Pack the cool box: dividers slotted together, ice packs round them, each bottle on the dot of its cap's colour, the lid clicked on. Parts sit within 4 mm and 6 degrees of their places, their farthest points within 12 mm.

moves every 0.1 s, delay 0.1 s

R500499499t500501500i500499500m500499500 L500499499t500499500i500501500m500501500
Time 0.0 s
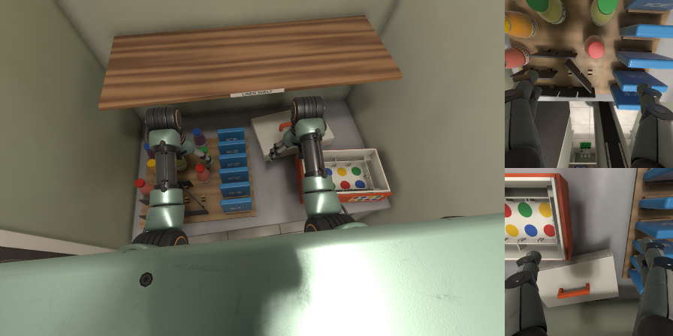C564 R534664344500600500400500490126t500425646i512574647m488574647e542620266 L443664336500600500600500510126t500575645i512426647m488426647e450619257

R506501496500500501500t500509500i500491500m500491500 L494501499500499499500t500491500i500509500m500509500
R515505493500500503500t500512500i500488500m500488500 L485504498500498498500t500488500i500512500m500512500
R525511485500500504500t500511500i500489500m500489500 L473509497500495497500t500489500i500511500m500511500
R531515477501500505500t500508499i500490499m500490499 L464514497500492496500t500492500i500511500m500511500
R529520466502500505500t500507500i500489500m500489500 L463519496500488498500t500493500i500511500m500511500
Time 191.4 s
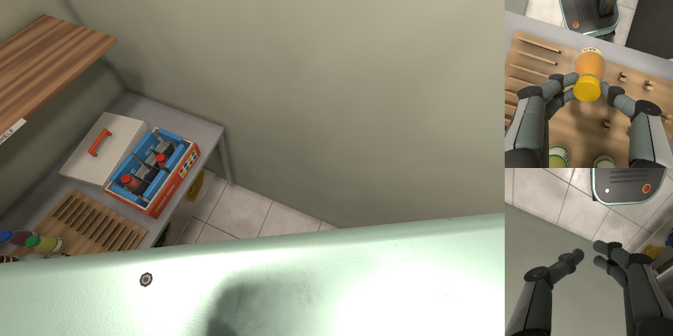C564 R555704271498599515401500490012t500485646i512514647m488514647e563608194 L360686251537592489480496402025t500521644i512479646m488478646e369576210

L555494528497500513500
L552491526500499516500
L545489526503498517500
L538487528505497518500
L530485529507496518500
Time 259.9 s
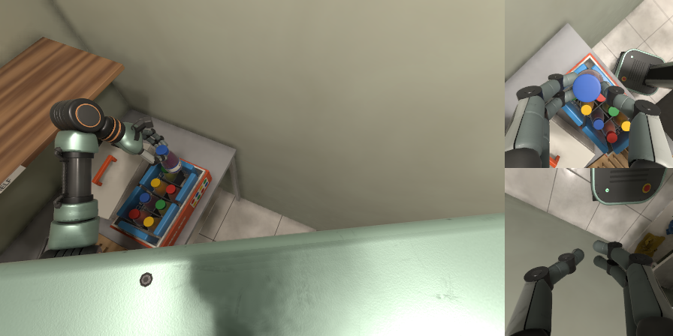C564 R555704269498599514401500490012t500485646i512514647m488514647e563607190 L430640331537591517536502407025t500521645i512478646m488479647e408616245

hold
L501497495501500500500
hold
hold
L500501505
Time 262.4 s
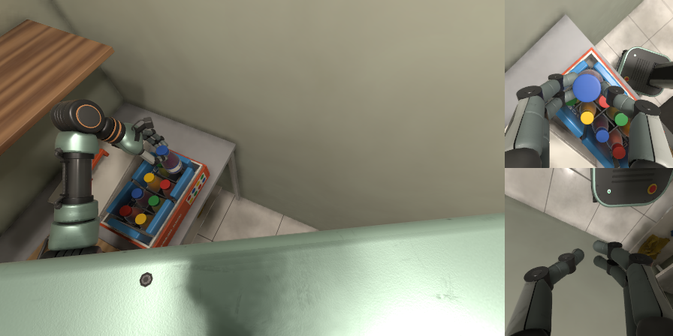C564 R555704271498599515401500490012t500485646i512514647m488514647e563608194 L430642332537591518536504407025t500521645i512478646m488479647e409617247

L501545499
L501550499
L500549499
L500539498
L500527499
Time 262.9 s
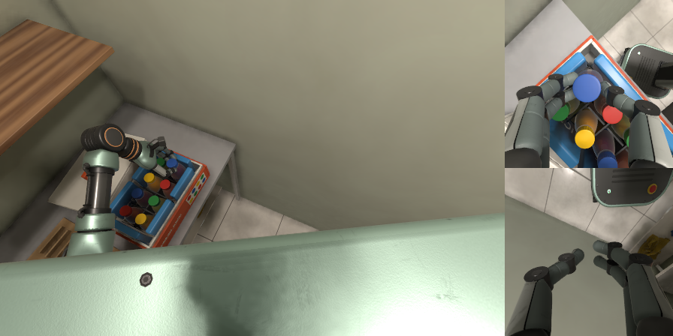C564 R555704271498599515401500490012t500485646i512514647m488514647e562608194 L430665332537591518536503407025t500521645i512478646m488479647e416620243

L501515499
L501508499
L501503499
hold
hold
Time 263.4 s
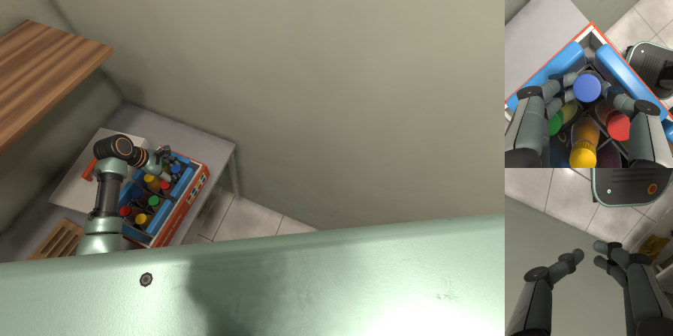C564 R555705271498599515401500490012t500485646i512514647m488514647e562608194 L430671333537591518536504407025t500521645i512479646m488479646e417621243

hold
Lt500483494i500514495m500515495
L500500499t500499500i500501500m500501500
Lt500501500i500499500m500499500
L500499499t500502500i500497500m500497500
L501492499t500503499i500496500m500496500
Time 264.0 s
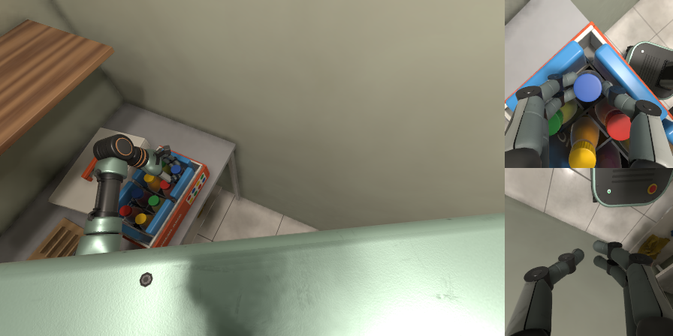C564 R555705271498599515401500490012t500485646i512514647m488514647e562608194 L430671332537591518536504407030t500524645i512477647m488477647e417621243

L500485500t500507500i500493500m500493500
L497478500501499500500t500507500m500494500
L492476501502497500500
L481477503504493500500
L469481505507489500500
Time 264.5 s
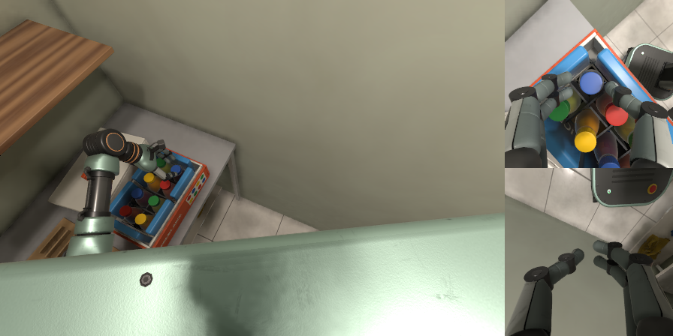C564 R555705271498599515401500490012t500485646i512514647m488514647e562608194 L426662333536591522541506409044t500531645i512470647m488470647e411619242

L460487507510485500500
L456492508511484499500
L454497507511483500500
L455499507510484500500
L454503507511483500500
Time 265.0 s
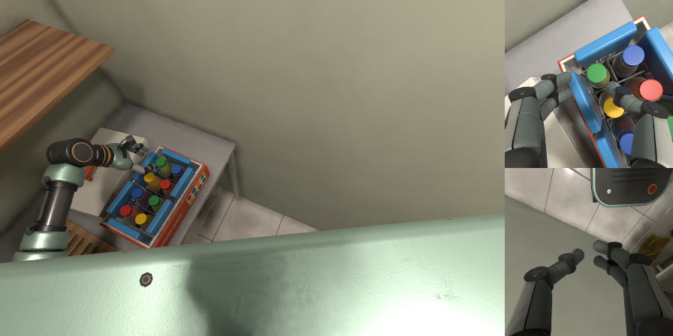C564 R555704271498599515401500490012t500485646i512514647m488514647e563608194 L404658338527585546564521426045t500531645i512470647m488470647e393610232

L452506507511483500500
L451512506510483500500
L449515507508483500500
L449516507506484500500
L447515508504485499500
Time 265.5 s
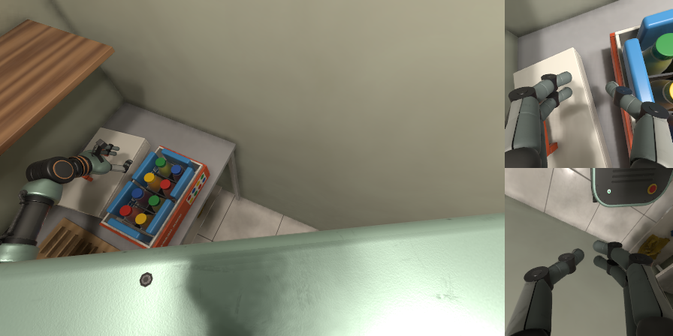C564 R555704271498599515401500490012t500485646i512514647m488514647e563608194 L378664342511576564582529451045t500531645i512470647m488469647e386604228

L447512507501485498500
L449509506498485497500
L454510504494486496500
L462511501491488494500
L475511497488491493500
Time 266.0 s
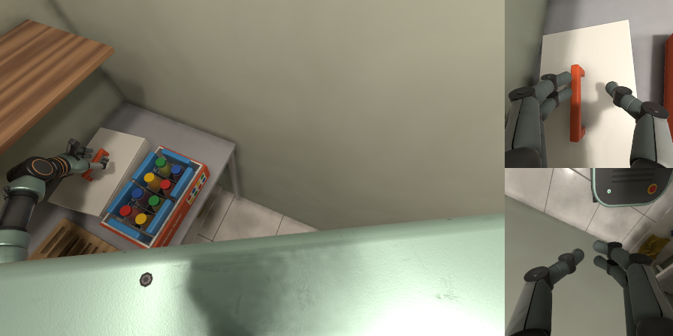C564 R555704271498599515401500490012t500485646i512514647m488514647e563608194 L353671345501579561594521472045t500531645i512470647m488469647e385603240

L487509495487493493500
L495505494489495494500
L498502495492496496500
L499499496495498498500
hold
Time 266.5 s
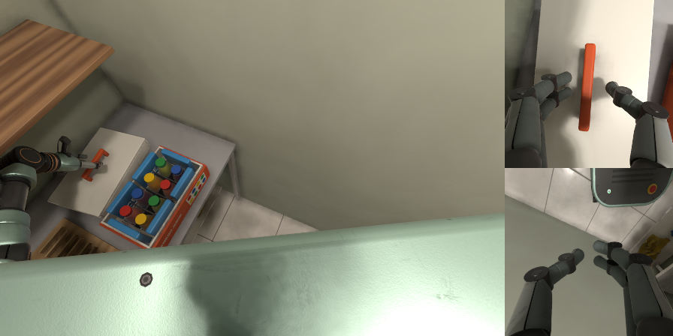C564 R555704271498599515401500490012t500485646i512514647m488514647e563608194 L349674342504588547597507477045t500531645i512470647m488469647e385601249

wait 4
L501498500
hold
L502498500
hold
hold
hold
L499503500t500492500i500505500m500505500
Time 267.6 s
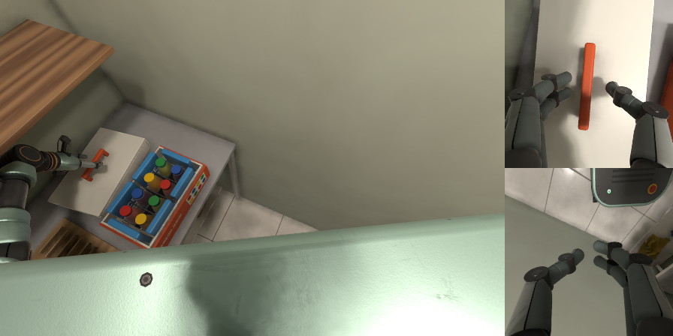C564 R555704271498599515401500490012t500485646i512514647m488514647e563608194 L349674342504588547597507477045t500531645i512470647m488469647e385601249

L498506500500499500500t500490500
L499506500t500495500i500505500m500505500
L501505500t500496500i500505500m500505500
Li500505500m500505500
Lt500496499i500503499m500503499
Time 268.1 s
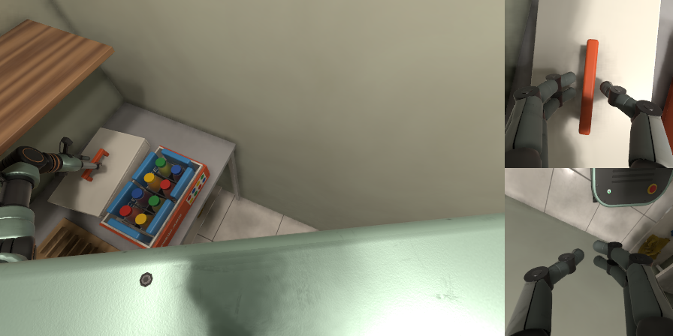C564 R555704271498599515401500490012t500485646i512514647m488514647e563608194 L348677343504588547597507478029t500523645i512477647m488477647e387602251

L501498499500500501500t500487496i500510497m500510497
Lt500496499i500503499m500503499
Lt500491497i500508498m500508498
Lt500505503i500500502m500500502
L500499499t500505502i500501502m500501502
L500500499t500499500i500501500m500501500
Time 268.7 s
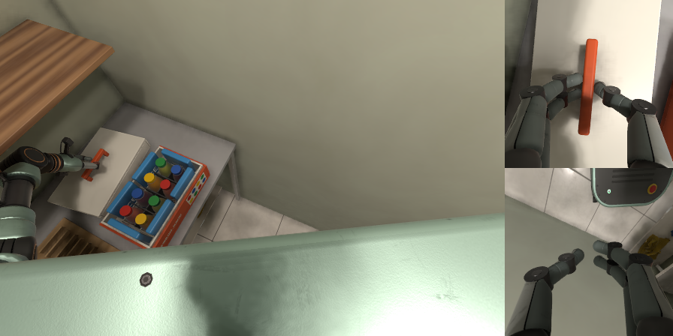C564 R555704271498599515401500490012t500485646i512514647m488514647e563608194 L348677343503588547597508478016t500516644i512483646m488483646e387602251

Lt500482492i500513495m500513495
Lt500470484i500522490m500522490
Lt500501500i500501500m500501500
Lt500490496i500510497m500510497
Lt500478489i500519492m500519492
Lt500472484i500523489m500523489
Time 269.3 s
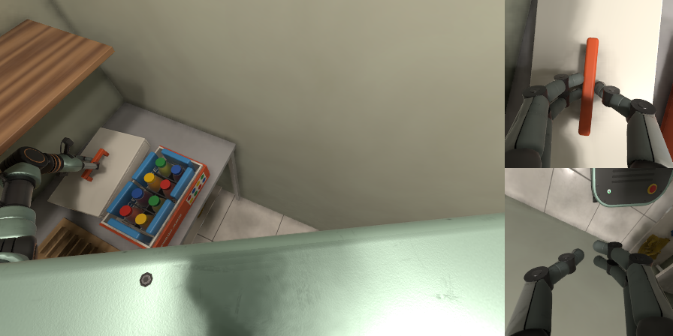C564 R555704271498599515401500490012t500485646i512514647m488514647e563608194 L348677343503588547597508478010t500514644i512486645m488486645e387602251

L501493500
L502488499t500472484i500523489m500523489
L504485499501500502500
L510487498502501505500
L519487497503501509500
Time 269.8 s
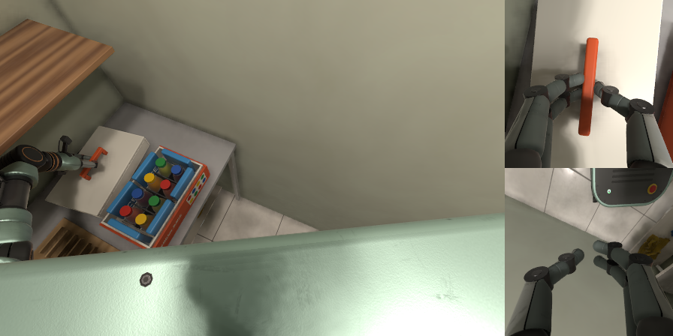C564 R555704271498599515401500490012t500485646i512514647m488514647e563608194 L350674342501588547597511478009t500513643i512486645m488486645e386602247

L525487496505502513500
L528486495506503515500
L526483494506504515500
L524476493507505515500
L521468493507506514500
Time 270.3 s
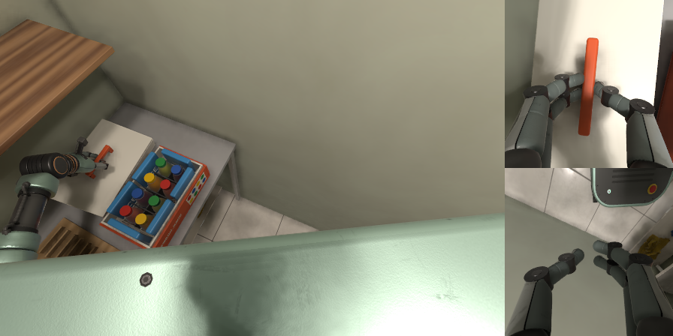C564 R555704271498599515401500490012t500485646i512514647m488514647e563608194 L361666340482581556589537475009t500513643i512486645m488486645e387605231

L521459491505505511500
L523451490503504508500
L524448489500503505500
L526448488499503502500
L528451488498502500500
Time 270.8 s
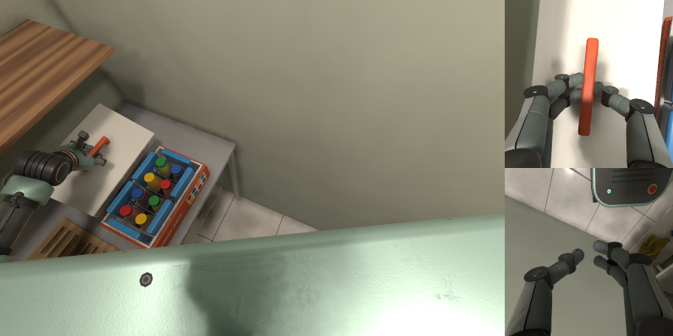C564 R555704271498599515401500490012t500485646i512514647m488514647e563608194 L372643336476576561582549471009t500513643i512486645m488486645e376593221

L531453487497501498500
L535454486495499497500
L539458484493499495500
L543469481492499491500
L545482477491499488500
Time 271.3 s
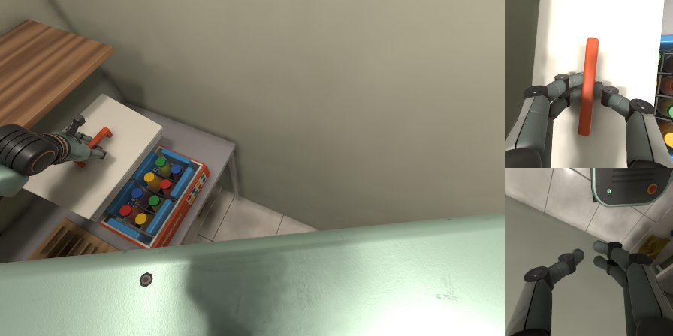C564 R555704271498599515401500490012t500485646i512514647m488514647e563608194 L390623328482583553586540467009t500513643i512486645m488486645e367579225

L544502475492499486500
L539519475494500485500
L533532477497501485500
L526535481499502487500i500524488
L520532485499502489500
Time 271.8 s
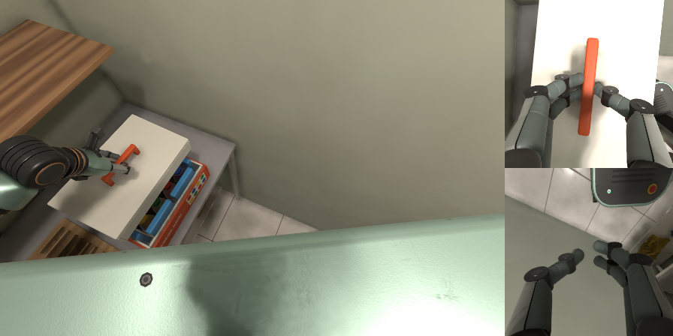C564 R555704271498599515401500490012t500485646i512514647m488514647e563608194 L409633316504589546592515464009t500513643i512486646m488486645e370582219

L513522490500501492500
L508512494
hold
L502499500500501500500
L501498500
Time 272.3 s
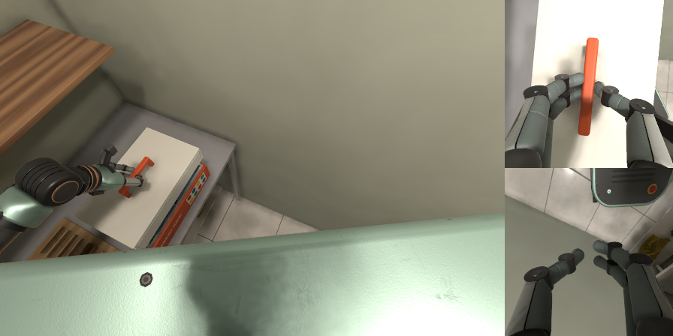C564 R555704271498599515401500490012t500485646i512514647m488514647e563608194 L413640313511588546592508463009t500513643i512486645m488486645e372585215

hold
hold
L501501499500499501500
L501506500
L502514500
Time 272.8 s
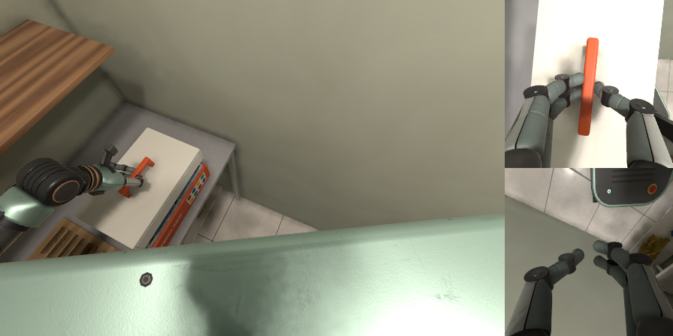C564 R555704271498599515401500490012t500485646i512514647m488514647e563608194 L412641314510588546593509463009t500513643i512486645m488486645e375588214

L502521499500500501500
L502522499
L501518499
L501513499
L501510499
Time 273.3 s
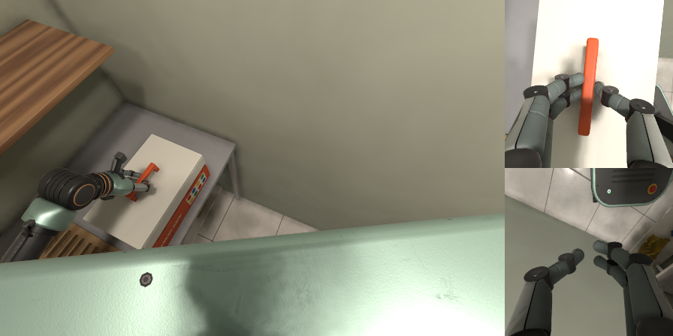C564 R555704271498599515401500490012t500485646i512514647m488514647e563608194 L413652314509589546593509463009t500513643i512486645m488486645e386600210

L501507499
L501505499
L501502500
L501501500
hold
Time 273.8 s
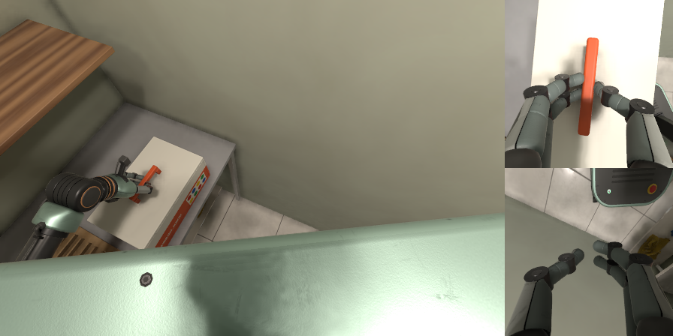C564 R555704271498599515401500490012t500485646i512514647m488514647e563608194 L413655314509588546592509463009t500513643i512486645m488486645e389603210

hold
L501500499
L501502499
L501504499
L501506499
L501508499t500474485i500525488m500524488
L500510500
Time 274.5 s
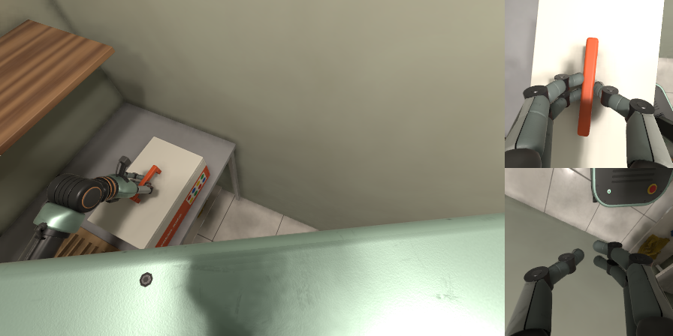C564 R555705272498599515401500490012t500485646i512514647m488514647e562608195 L413655314509588547592510463009t500512643i512486645m488486645e390603210

L500512500t500473484i500524489m500524489
L500514499
L500517499
L499518499
L499519500
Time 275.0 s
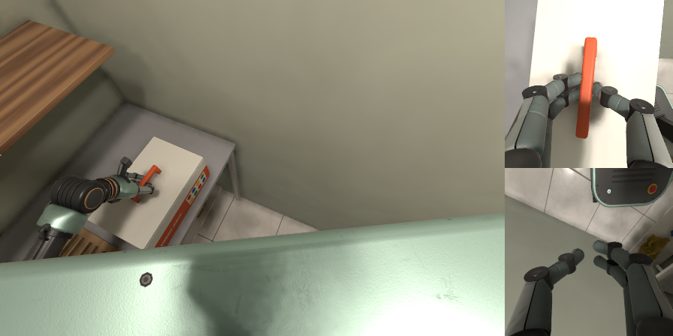C564 R554705272498599515401500490012t500485646i512514647m488514647e562608195 L413657314509588547592510463008t500510641i512484646m488486646e391605210

L499516500
L500508501t500480489i500525488m500514493
L501505500i500517492
L501506500t500483490m500511497
hold
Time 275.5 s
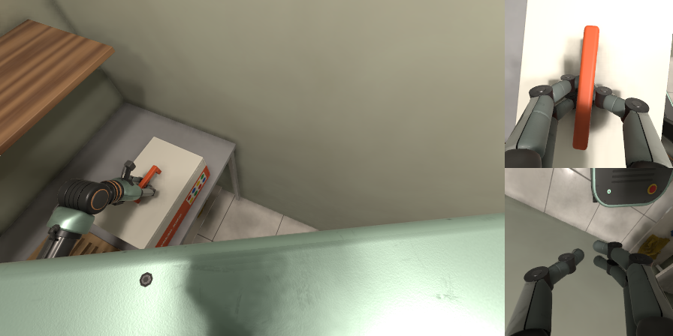C564 R555704272498599515401500490012t500485646i512514647m488514647e562608195 L412661314509588546592510463000t500502639i512494643m488499639e395608209

hold
L500499499
L500493499
L501493500
L501493500
